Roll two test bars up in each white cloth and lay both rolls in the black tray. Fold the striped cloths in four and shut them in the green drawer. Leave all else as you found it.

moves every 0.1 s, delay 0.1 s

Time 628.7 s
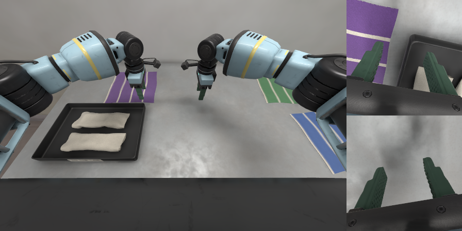C555 R532607358500600499499501600053e584545301 L465606358500600500501500400058e414549301 E500555

R497499512501500500500 L510502511500500500497
R498500505 L504501505
R500500502 L501500502
hold
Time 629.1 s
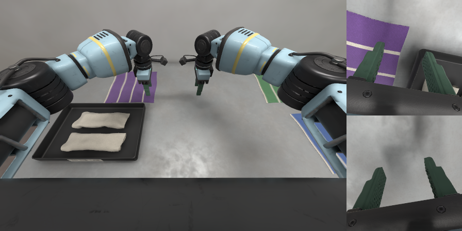C555 R531606364500600499500501600056e577545303 L470608364500600499501499400055e424549303 E500555

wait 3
B501501500
B502504500
B504509500
B507514500
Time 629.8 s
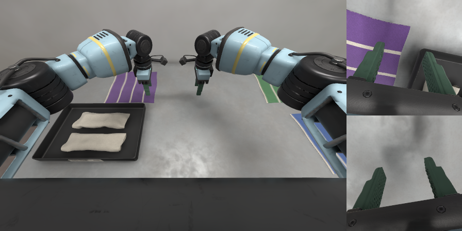C555 R531606364500600500500500600056e577546303 L470607364500600500501500400055e423549303 E500555

B510519500
B512523500
B514526500
B515529500
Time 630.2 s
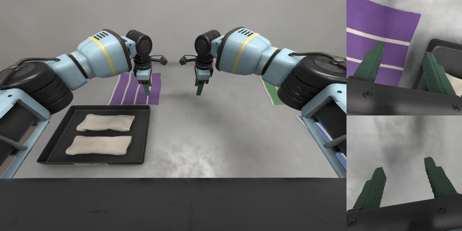C555 R531606364500600500500500600056e577546303 L470607364500600500501500400055e423549303 E500555

B517532500
B518535501
B519536501
B519537500
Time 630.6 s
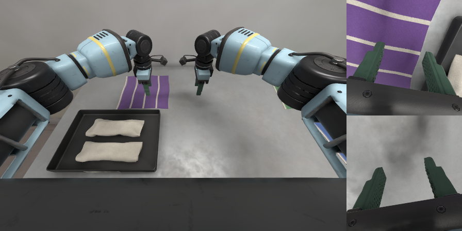C555 R531606364500600500500500600056e577546303 L470607364500600500501500400055e423549303 E500555

B519537500
B519536500
B518535500
B517534500
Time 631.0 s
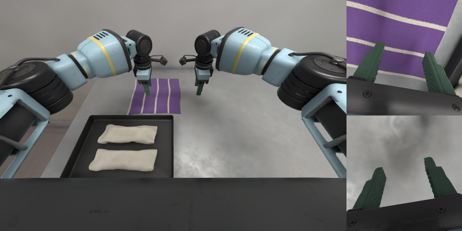C555 R531606364500600500500500600056e578546303 L470608364500600500501500400055e424549303 E500555

B516532500
B515529500
B514526500
B512522501
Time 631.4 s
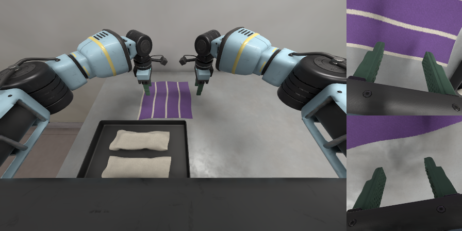C555 R531606364500600500500500600056e578545303 L470608364500600500501500400055e424549303 E500555

B509518501
B507513500
B504508499
B502504500
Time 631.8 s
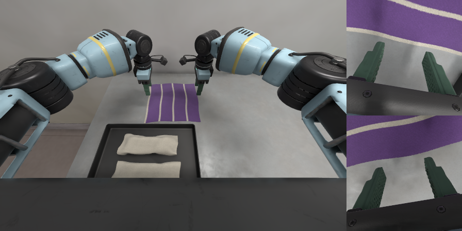C555 R531606364500600500500500600056e578546303 L470608364500600500501500400055e424549303 E500555

hold
hold
hold
R500504501 L501504500
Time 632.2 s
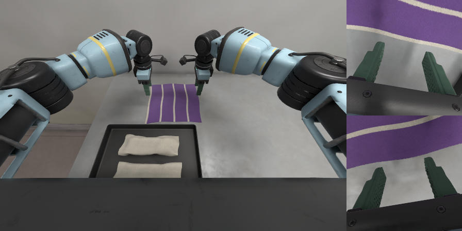C555 R531606364500600500500500600056e577546303 L470608364500600500501500400055e423549303 E500555

R500510501 L501510501
R500519502 L502519501
R500525503 L503525502
R499528503 L502528502
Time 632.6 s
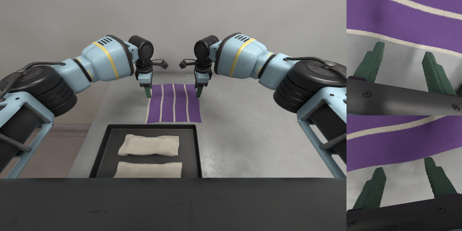C555 R531612365500600500500500600056e576548303 L471613364500600500501500400055e425552303 E500555

R500528503 L502527501
R500524501 L502524500
R500519500 L501519501
R500513500 L500513501
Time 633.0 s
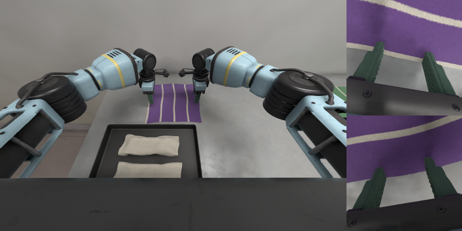C555 R531623366500600500500500600056e573555302 L472624365500600500501500400055e428558302 E500555

R500507501 L500508500
R500503501
hold
hold
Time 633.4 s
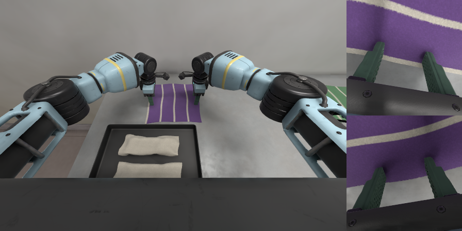C555 R531626366500600500500500600056e572557302 L471627365500600500501500400055e429560302 E500555

hold
L500501500
R500501500
R500502500 L500502500
R500503499 L500503500
R500503500 L500503500
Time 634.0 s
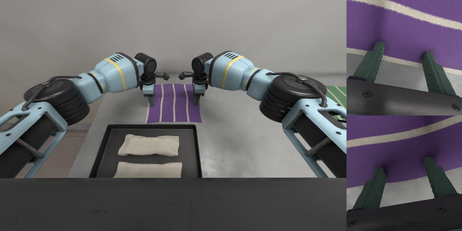C555 R531627366500600500500500600056e572557302 L471628365500600500501500400055e429560302 E500555

R500502500 L500502500
R500502500 L500502500
R500500500 L500500500
hold
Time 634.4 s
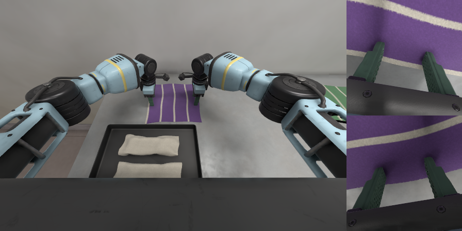C555 R531628366500600500500500600056e572557302 L471629365500600500501500400056e429560302 E500555

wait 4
R500501500
R500502500 L500502500
R500503500 L500503500
L500504500
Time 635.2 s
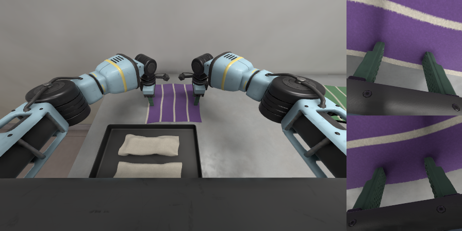C555 R531628366500600500500500600056e572558302 L471629365500600500501500400055e429560302 E500555

hold
R500504500 L500504500
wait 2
R500504500500500500490 L500504500500500500490
R500503500500500500490 L500504500500500500490
L500504500499500499494
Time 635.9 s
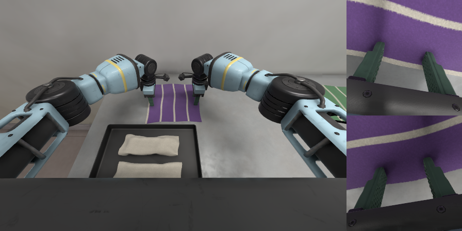C555 R531628366500600500500500600047e572558302 L471629365499600501501501400053e429561302 E500555

R501504500499500500503 L500503500499500499503
R501504500500500500494 L500503500500500500493
R500503500500500500490 L500504500500500500490
R500503500499500500490 L500503500499500500494
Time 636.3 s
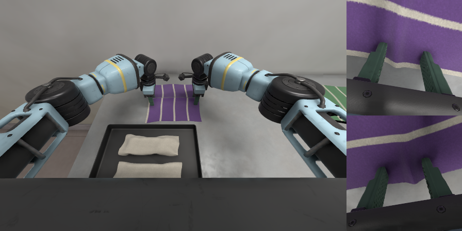C555 R531628366500600500500500600049e572558302 L472629365500600500501500400046e429561302 E500555

R500504500500500500503 L499503500499500500503
R500504500500500500494 L499504500500500500493
R501504500499500500490 L500504500500500500490
L500503500499500500496
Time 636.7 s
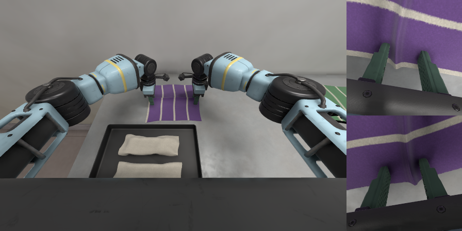C555 R531628366500600500500500600040e572558302 L471629365500600500501500400038e429561302 E500555

R500504500500500500503 L500504500499500500503
R500504500500500500494 L500504500500500500494
L499504500500500500490
R501504500500500500490
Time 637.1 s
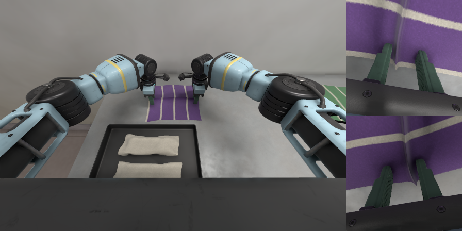C555 R531628366500600500500500600028e572558302 L472629365500600500501500400029e429561302 E500555

L499504500499500500503
L500503500499500500495
hold
L499504501500500500500
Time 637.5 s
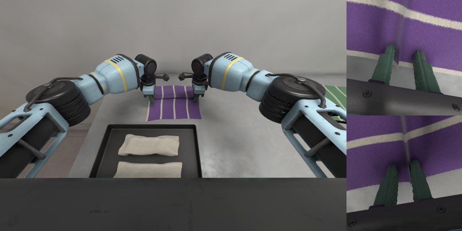C555 R531628366500600501500499600019e572558302 L472629365500600500500500400025e429561302 E500555

hold
R501504500499500500493 L499504500500500500492
hold
hold
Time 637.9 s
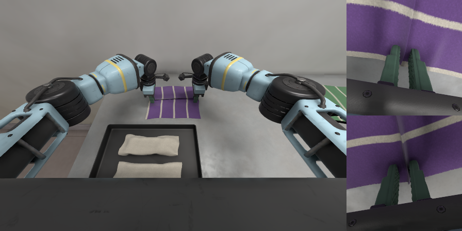C555 R531628366500600500500500600013e572558302 L471629365500600500500500400013e429561302 E500555

hold
R501504499500500500495 L500503500499500500494
hold
R501504500500500500503 L499504500500500500504
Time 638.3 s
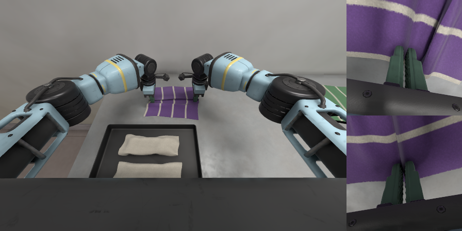C555 R531628366500600501500499600006e572558302 L472629365500600500500500400005e430561302 E500555

R500501501 L500501501
hold
hold
hold
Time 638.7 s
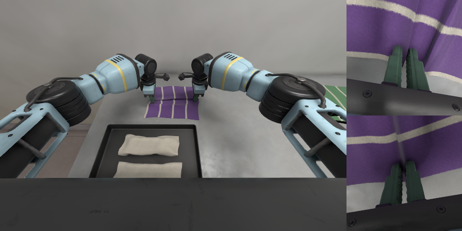C555 R531627366500600500500500600008e572558302 L472629365500600500500500400008e430561302 E500555

hold
R500501500500500500495 L500501500500500500495
hold
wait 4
R501499500 L499499500
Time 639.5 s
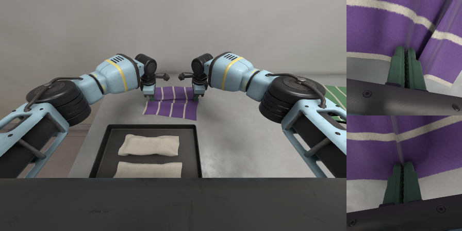C555 R531627366500600501500499600002e572558302 L472629365500600500500500400003e430561302 E500555

R501497500 L499497500
R500493500 L500493500
R500489500 L500489500
R501484500 L500484500
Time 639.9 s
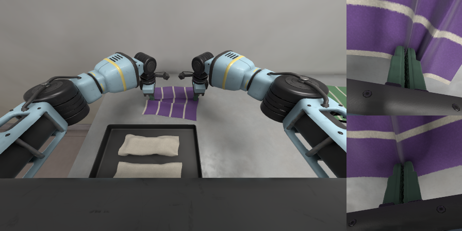C555 R531625366500600500499500600002e573557302 L472627365500600500500500400003e429560302 E500555

R500481499 L500481499
R500477499 L499477499
R500474499 L499474498
R500471498 L500470498
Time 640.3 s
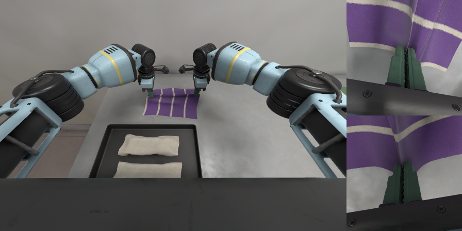C555 R531616366499600501499499600002e575553302 L472618365500600500500500400003e427556302 E500555

R500469497 L500468498
R501468497e505481501 L500468498
R500467497e504480500 L499468498
R500467497e503482500 L499467498
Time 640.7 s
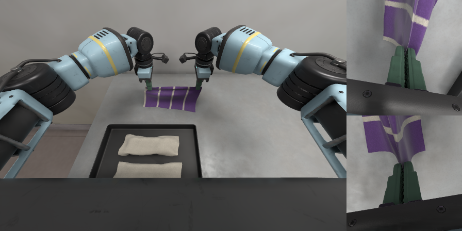C555 R531602364500600501499499600002e578546303 L472604364501600500500500400003e424550303 E500555

R500469497 L500468497
R501472498 L500472498e500483501
R501476499 L500477498e500484501
R500483499 L500483499
